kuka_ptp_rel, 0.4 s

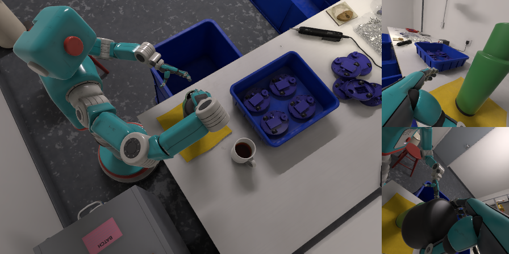R joints -26 110 55 69 137 -103 -64, 302 -312 328, -1 1 -100, 30 95 0, 63, tips 10 -8 80, 14 72 81, 3 70 81, -8 67 80, -18 66 69. L joints 37 9 -47 104 44 -50 64, 330 -132 140, -26 -86 -44, -96 26 6, 63, tips 10 25 70, 14 -88 70, 3 -88 71, -8 -88 68, -21 -83 55. Torso joints 304. Camera 133 -542 1021, 17 26 -95, 84 -54 0

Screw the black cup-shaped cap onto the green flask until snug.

R: PTP_REL {A1 -6.45, A2 7.61, A3 0.85, A4 0.54, A5 5.91, A6 4.11, A7 -3.78}
R: GRIP(53.7)
L: PTP_REL {A1 2.62, A2 -7.16, A3 -1.46, A4 -16.84, A5 21.26, A6 16.06, A7 -16.94}
